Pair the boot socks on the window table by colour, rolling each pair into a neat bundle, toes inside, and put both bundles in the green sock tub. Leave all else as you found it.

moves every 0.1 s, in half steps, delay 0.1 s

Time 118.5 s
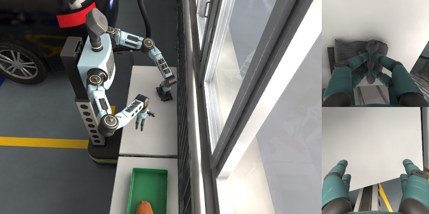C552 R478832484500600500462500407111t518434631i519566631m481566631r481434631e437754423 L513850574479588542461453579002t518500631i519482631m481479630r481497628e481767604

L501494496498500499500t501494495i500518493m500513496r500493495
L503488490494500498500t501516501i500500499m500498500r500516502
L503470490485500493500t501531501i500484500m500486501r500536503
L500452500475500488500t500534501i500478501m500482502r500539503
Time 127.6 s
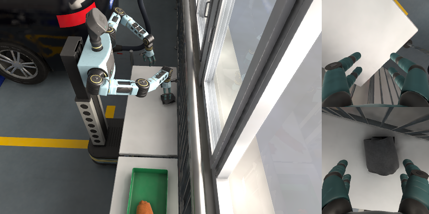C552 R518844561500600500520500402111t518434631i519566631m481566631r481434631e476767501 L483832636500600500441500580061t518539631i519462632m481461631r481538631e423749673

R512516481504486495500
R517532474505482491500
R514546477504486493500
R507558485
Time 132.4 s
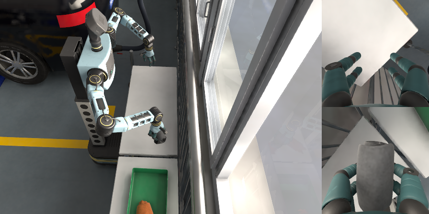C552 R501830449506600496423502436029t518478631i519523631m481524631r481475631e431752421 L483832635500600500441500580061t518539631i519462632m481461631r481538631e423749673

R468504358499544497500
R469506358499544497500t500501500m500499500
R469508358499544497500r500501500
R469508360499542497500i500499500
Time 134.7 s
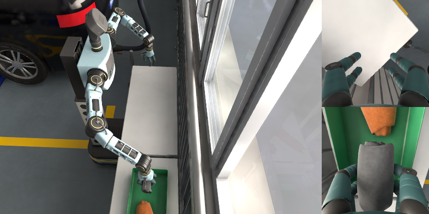C552 R488835379506599492400507504023t518481631i519521631m481522631r481478631e423752419 L483832635500600500441500580061t518539631i519462632m481461631r481538631e423749673

R499562502
R500586500
R500588500
R498582499
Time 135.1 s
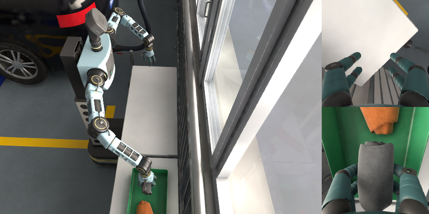C552 R488846379506600492400506505023t518481631i519521631m481522631r481478631e429757421 L484832635500600500441500580061t518539631i519462632m481461631r481538631e423749673

R497568501
R497544501
hold
hold
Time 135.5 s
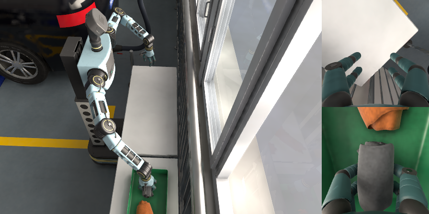C552 R488857378506599492400506505023t518481631i519521631m481522631r481478631e433762423 L484832635500600500441500580061t518539631i519462632m481461631r481538631e423749673

hold
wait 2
R499500502
R501500504
hold
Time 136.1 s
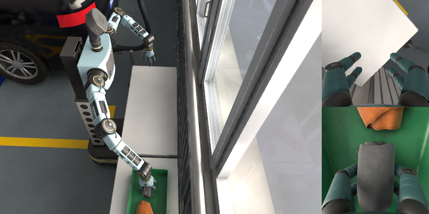C552 R488857379506599492400507505023t518481631i519521631m481522631r481478631e433762423 L483832635500600500441500580061t518539631i519462632m481461631r481538631e423749673

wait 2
Rt500499500
R500496500t500491502i500508501m500508501r500492501
R500494500t500474503i500524502m500524502r500476502
R497490501t500465500i500534500m500533500r500467500
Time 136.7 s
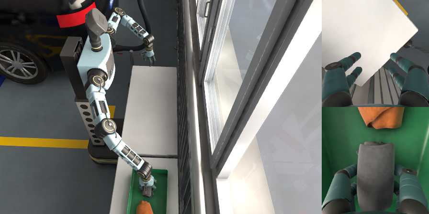C552 R489857379506599492400507504032t518476632i519524632m481525631r481475632e433762423 L483832635500600500441500580061t518539631i519462632m481461631r481538631e423749673

R497482501t500472498i500529498m500530498r500472498
R497470501m500524497r500483498
R497448501m500510499
R497428501m500502500
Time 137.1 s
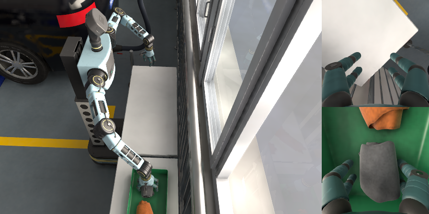C552 R489854379506599492400507504093t518444631i519554632m481556631r481446631e431761422 L484832635500600500441500580061t518539631i519462632m481461631r481538631e423749673

R498406499
R497396501i500501500m500498500
R497400501
R497416501m500499500
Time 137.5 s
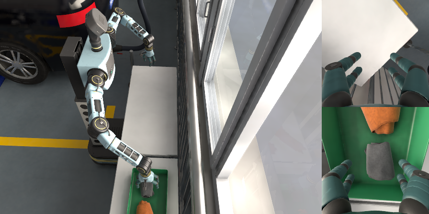C552 R488837379507599491400507504098t518443631i519557631m481558631r481443631e423752419 L483832635500600500441500580061t518539631i519462632m481461631r481538631e423749673

R500446500
R500474500
hold
hold
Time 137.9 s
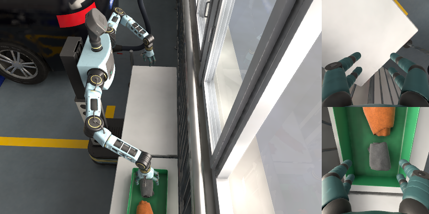C552 R488828379506599491400507504098t518443631i519558631m481558631r481443631e421750418 L483832635500600500441500580061t518539631i519462632m481461631r481538631e423749673

hold
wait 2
R497498503
hold
hold
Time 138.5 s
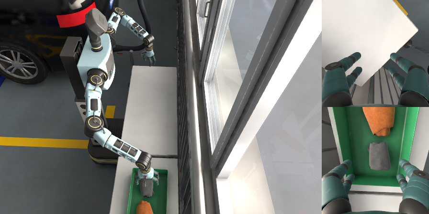C552 R488828379506599492400507504098t518443631i519558631m481558631r481443631e420750418 L484832635500600500441500580061t518539631i519462632m481461631r481538631e423749673

hold
hold
hold
hold
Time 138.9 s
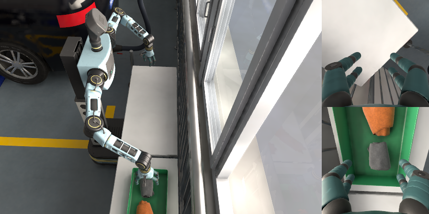C552 R488828379506599492400507505098t518443631i519558631m481558631r481443631e420750418 L483832635500600500441500580061t518539631i519462632m481461631r481538631e423749673

hold
hold
hold
